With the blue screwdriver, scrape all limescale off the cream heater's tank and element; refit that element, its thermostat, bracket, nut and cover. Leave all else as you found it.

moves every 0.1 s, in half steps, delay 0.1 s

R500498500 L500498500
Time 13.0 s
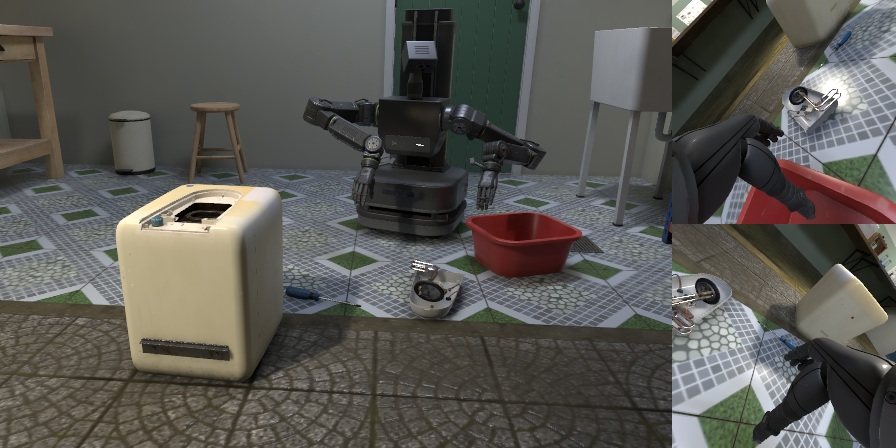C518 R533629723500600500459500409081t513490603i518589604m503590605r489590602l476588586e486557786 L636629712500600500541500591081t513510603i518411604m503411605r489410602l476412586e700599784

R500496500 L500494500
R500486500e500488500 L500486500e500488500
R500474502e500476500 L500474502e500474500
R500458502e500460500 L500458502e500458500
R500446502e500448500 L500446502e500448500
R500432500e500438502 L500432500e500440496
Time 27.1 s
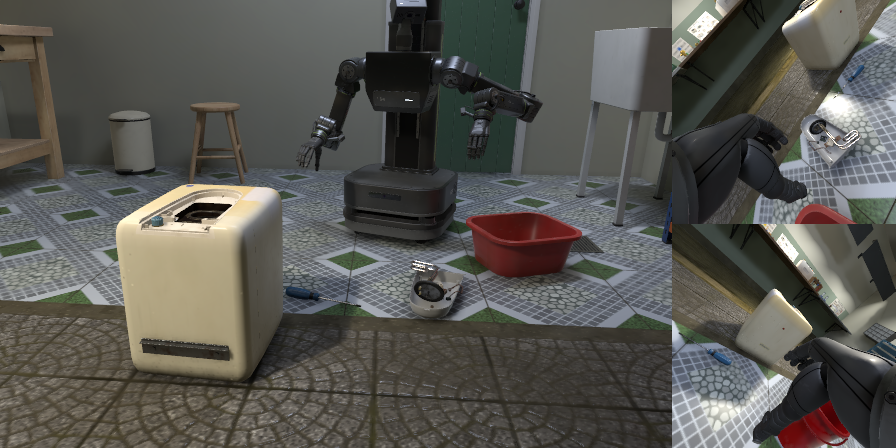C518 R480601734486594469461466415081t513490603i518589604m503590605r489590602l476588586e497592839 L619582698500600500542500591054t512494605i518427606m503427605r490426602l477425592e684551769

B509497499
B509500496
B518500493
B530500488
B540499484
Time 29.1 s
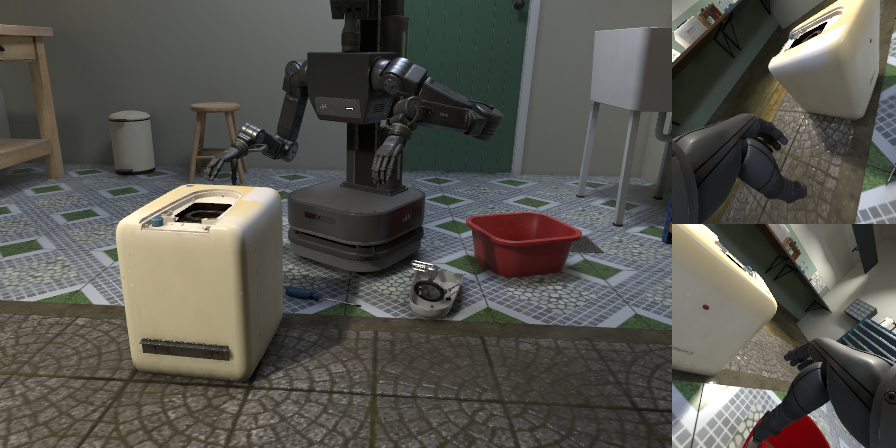C518 R411601680479594473441466427081t513490603i518589604m503590605r489590602l476588586e452592778 L537582612500600500562500578054t512494605i518427606m503427605r490426602l477425592e617551665

B501501498
B500501496
B502502493
B503502490
B504502487
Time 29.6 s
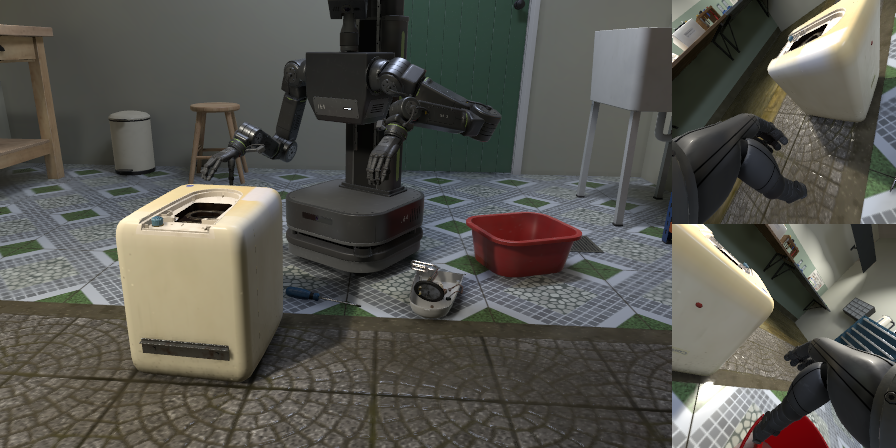C518 R409601680478594473440466428081t513490603i518589604m503590605r489590602l476588586e452592778 L534582610500600500563500577054t512494605i518427606m503427605r490426602l477425592e615551662

B504503486
B504503484
B505504483
B505504483
B505504483
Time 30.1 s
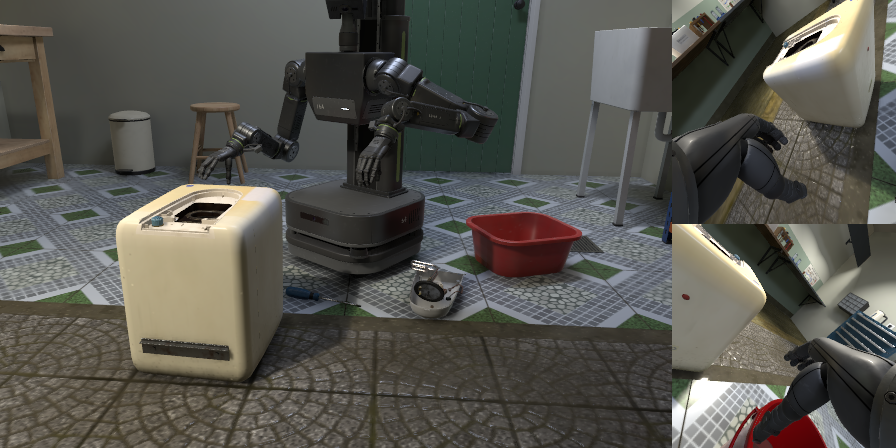C518 R406601684477594475436466431081t513490603i518589604m503590605r489590602l476588586e454592779 L527582607500600500567500574054t512494605i518427606m503427605r490426602l477425592e610551654

B504503484
B504503485
B504503486
B504502488
B503502490
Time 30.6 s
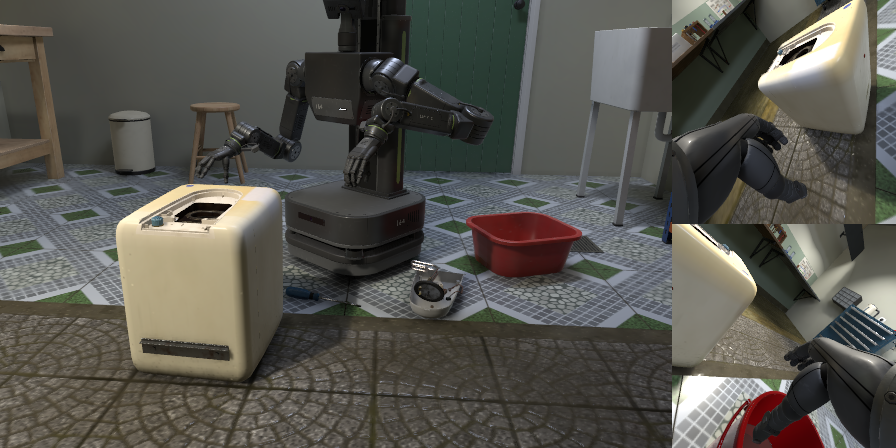C518 R402601688475594476433466435081t513490603i518589604m503590605r489590602l476588586e456592780 L519582604500600500572500570054t512494605i518427606m503427605r490426602l477425592e605551646

B502501493
B501501496
hold
B500500499
B500500498
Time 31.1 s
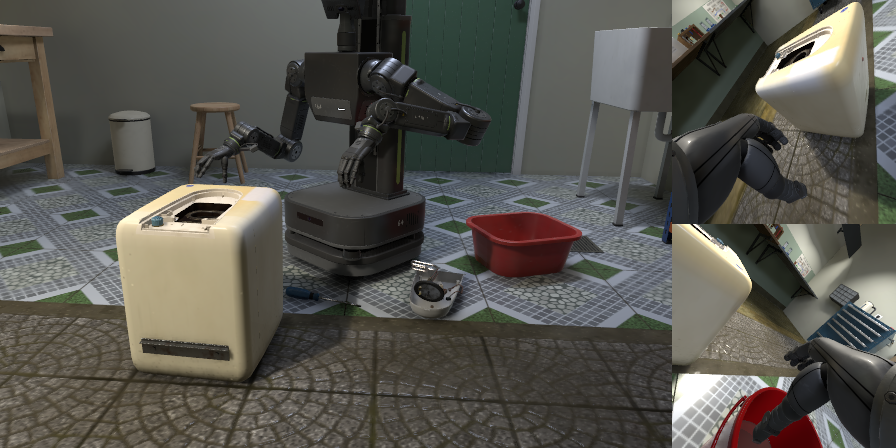C518 R401601689475594477431466436081t513490603i518589604m503590605r489590602l476588586e456592780 L516582603500600500573500568054t512494605i518427606m503427605r490426602l477425592e603551644

B501501497
B501501496
B501501496
B501501495
B502501494
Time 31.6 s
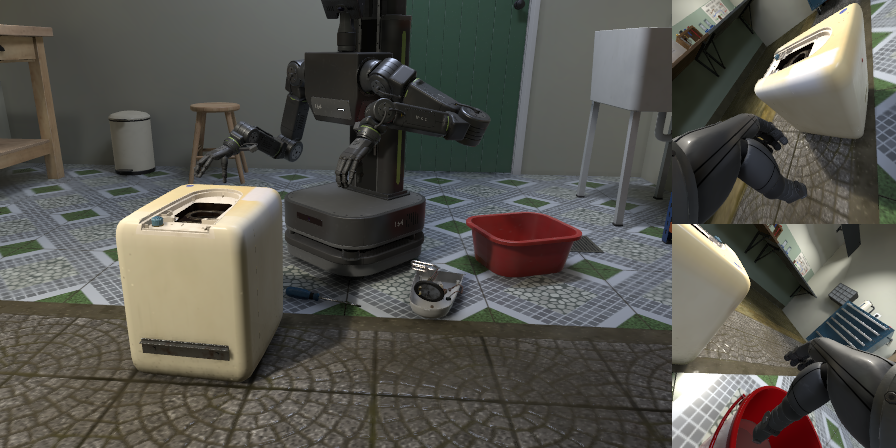C518 R401601690475594477430466437081t513490603i518589604m503590605r489590602l476588586e457592780 L514582603500600500574500567054t512494605i518427606m503427605r490426602l477425592e602551642

B502501493
B502502492
B502502491
B503502491
B503502492
